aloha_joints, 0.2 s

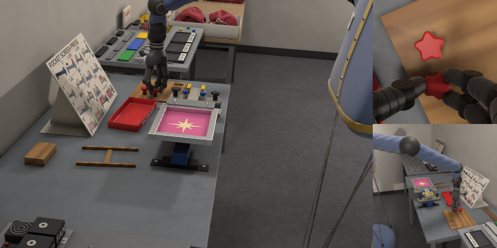R joints 96 57 -124 80 -61 8 -126, 785 -608 45, 1 1 -100, -50 -87 -1, 20, tips 0 -22 176, 15 20 178, -15 20 178. Torso joints 782. Base. Camera 487 1346 801, 7 -90 -42, -99 -10 5
[1.678, 0.993, -2.165, 1.401, -1.069, 0.134, -2.195, 0.13, 0.000, -0.022, 0.176, 0.015, 0.020, 0.178, -0.015, 0.020, 0.178, 0.782, 0.000, 0.000, 0.000]

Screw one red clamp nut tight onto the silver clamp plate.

[1.700, 1.002, -2.160, 1.417, -1.093, 0.134, -2.193, 0.03, 0.000, -0.005, 0.168, 0.015, 0.005, 0.172, -0.015, 0.005, 0.173, 0.782, 0.000, 0.000, 0.000]
